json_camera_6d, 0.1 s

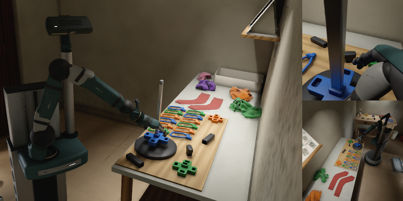R 23 163 1530, 18 57 80, 91 21 -36, 96, tips 16 -12 123, 21 104 125, 4 106 125. Base. Camera 1727, 7 -92 -39
{"arm": {"position": [0.023, 0.163, 1.530], "rotation": [0.375, -0.794, 0.478, 0.909, 0.214, -0.358], "gripper": 0.096, "thumb": [0.016, -0.012, 0.123], "index": [0.021, 0.104, 0.125], "middle": [0.004, 0.106, 0.125]}, "base": [0.000, 0.000, 0.000]}

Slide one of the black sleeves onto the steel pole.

{"arm": {"position": [0.017, 0.164, 1.523], "rotation": [0.409, -0.786, 0.464, 0.896, 0.248, -0.370], "gripper": 0.086, "thumb": [0.015, 0.003, 0.125], "index": [0.021, 0.095, 0.126], "middle": [0.004, 0.097, 0.125]}, "base": [0.000, 0.000, 0.000]}
